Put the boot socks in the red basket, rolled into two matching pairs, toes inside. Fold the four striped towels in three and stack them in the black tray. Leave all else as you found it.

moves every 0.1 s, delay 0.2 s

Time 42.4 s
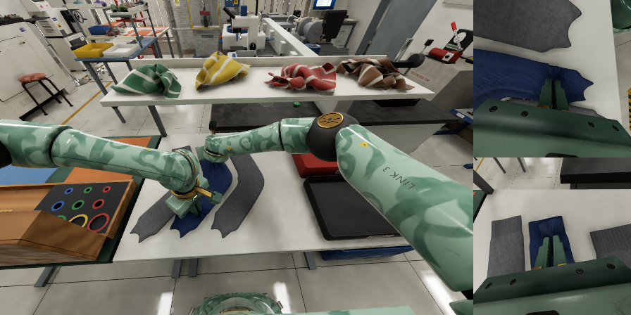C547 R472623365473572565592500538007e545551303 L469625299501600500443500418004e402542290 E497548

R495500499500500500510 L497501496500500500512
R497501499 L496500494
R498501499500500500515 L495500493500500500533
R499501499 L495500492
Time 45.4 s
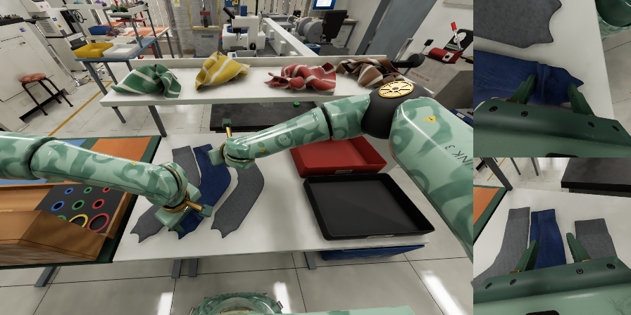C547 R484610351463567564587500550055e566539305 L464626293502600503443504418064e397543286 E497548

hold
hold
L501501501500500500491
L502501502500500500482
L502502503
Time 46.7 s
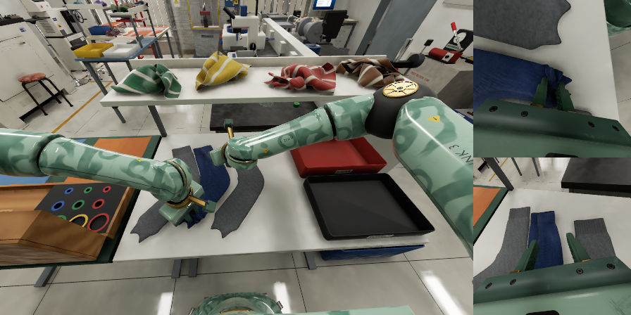C547 R485610351462567564586500551055e568539305 L466626296502600503443504418017e399543287 E497548

L502502504500500500495
L503502504500500500495
L502502503
hold
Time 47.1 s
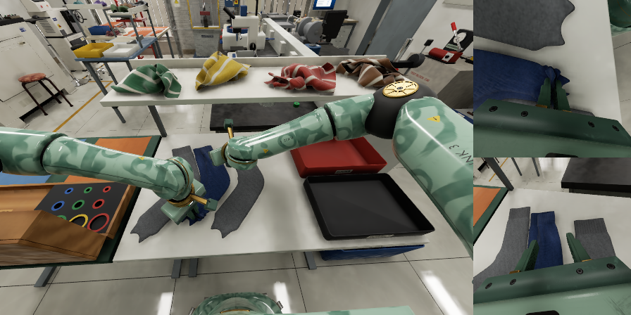C547 R485610351462567564586500551055e568539305 L467626297502600503443504418007e400543288 E497548

L501502501
hold
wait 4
L501495502
L503489503
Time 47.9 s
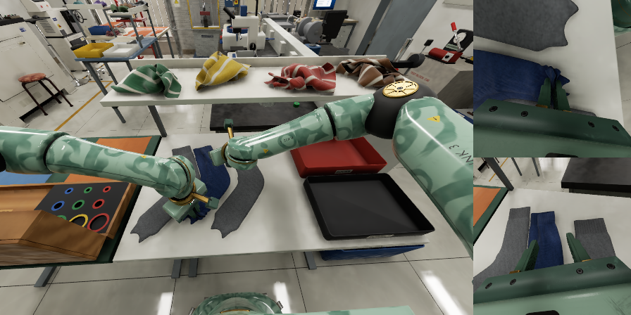C547 R485610351462567564586500551055e568539305 L468626298502600503443504418007e400543288 E497548

L504485504
L504484504
L503484504
L503485504
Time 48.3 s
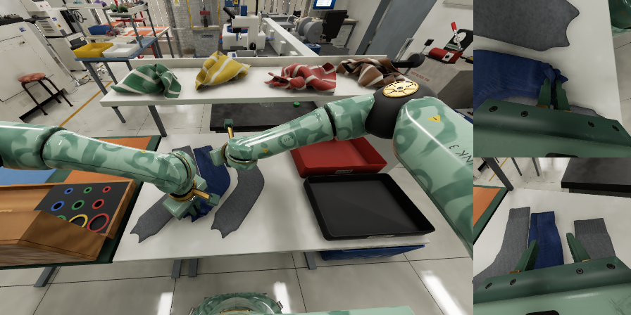C547 R485610350462567564586500551055e568539305 L469623299502600503443504418007e401541289 E497548

L502490502
hold
hold
hold
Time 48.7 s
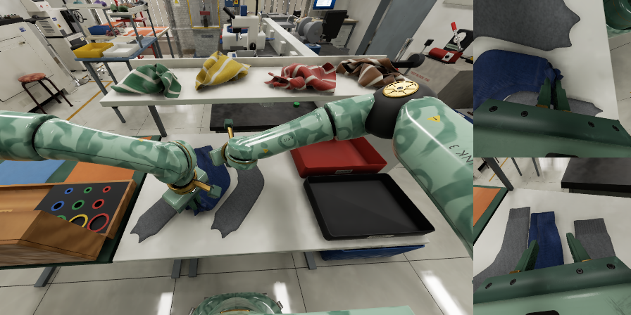C547 R485610351462567564586500551055e568539305 L470617301502600503443504418007e401537289 E497548

R501500499500499500500
R502503496498497501500e510509499
R504507492496494504500e522520497
R509510489495491507500e535530493
R516510488496488509500e547538487
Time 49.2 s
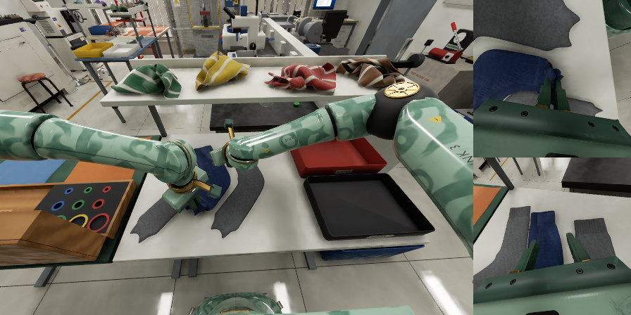C547 R485611350460568562585502553055e572542304 L470617301502600503443504418007e402537289 E497548

R525507490499488511500e554541479
R532504493503489511500e555539471
R536500496506492509500e550533467
R536499497507494507500e542525468
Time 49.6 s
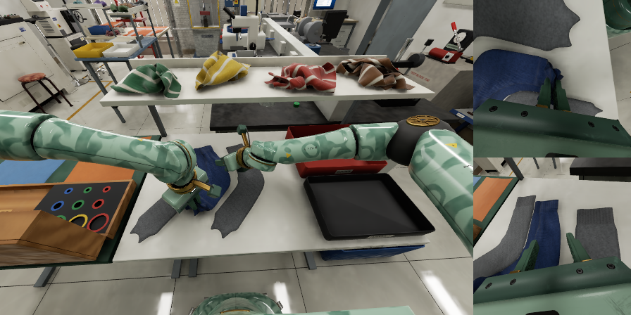C547 R491615345444565552576514564055e588554299 L470617300502600503443504418007e401537289 E497548

R529499499507496504500e531516475
R517499500505498502500e517508485
R506499500e506503494
hold
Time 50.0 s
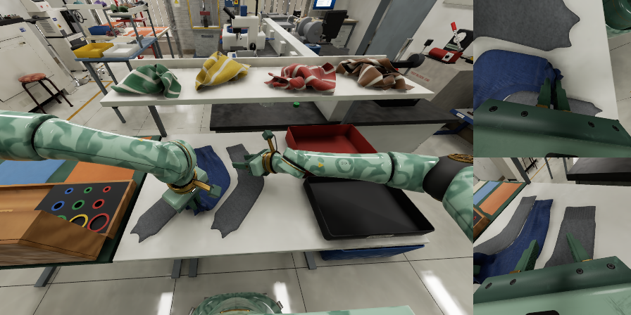C547 R506615344433554551568514572055e605565287 L470617301502600503443504418007e401537289 E497548

hold
hold
R499499499
R493497494502496502500
R482490483507490505500e500513494
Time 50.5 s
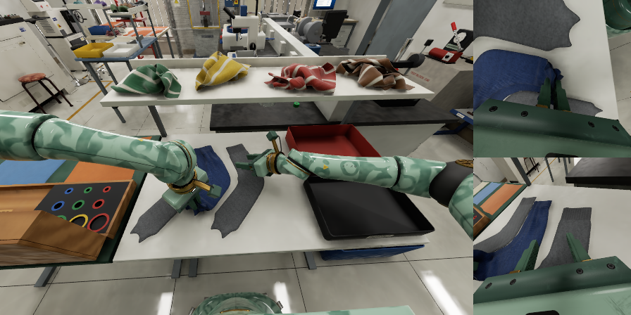C547 R507615344433553552567514573055e606566286 L470617301502600503443504418007e401537289 E497548

R470481471513484509500e500524488
R465471463519480513500e500531483
R467462460525480516500e500534479
R476458462527483517500e500533476
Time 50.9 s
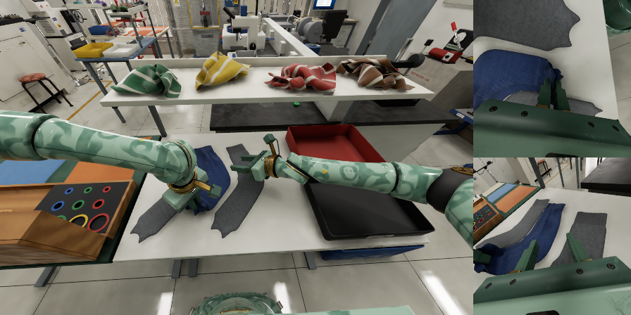C547 R500611338423543547556510582055e606571283 L470617301502600503443504418007e401537289 E497548

R486461468525488516500e500528477
R494469477520493513500
R498482486512497508500
R500492495
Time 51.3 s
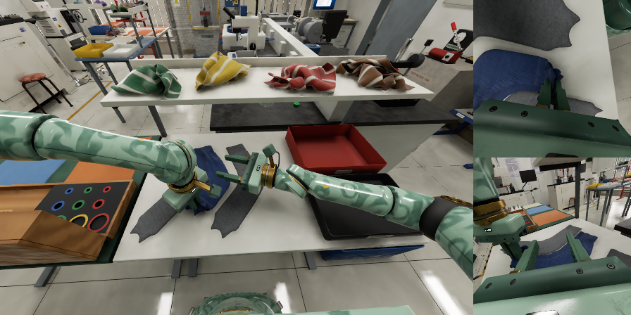C547 R489596322407510535534488593055e606583275 L470617301502600503443504418007e401537289 E497548

hold
hold
hold
L500496501500499500500
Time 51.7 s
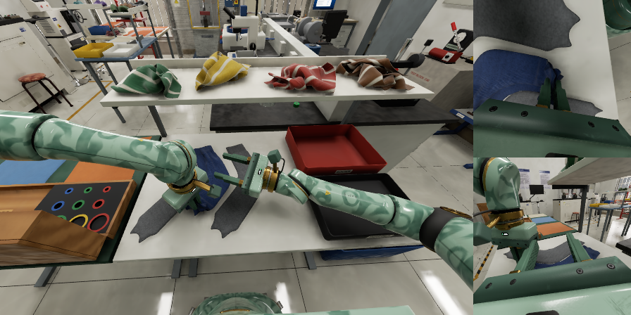C547 R489591319406500533533480592055e606586272 L470617301502600503443504418007e401537289 E497548

L500492504500498500500
L500485507499497500500
L500479510499496501500
L501476512499495501500
L501475513498495501500
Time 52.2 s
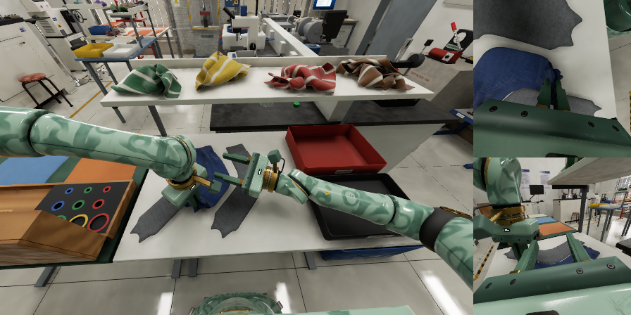C547 R489591319406500533533480593055e606586272 L470614302502600503445504416007e401535289 E497548

L501474513498495501500
L502475514499495501500
L504477516499495501500
L505478518500494500500
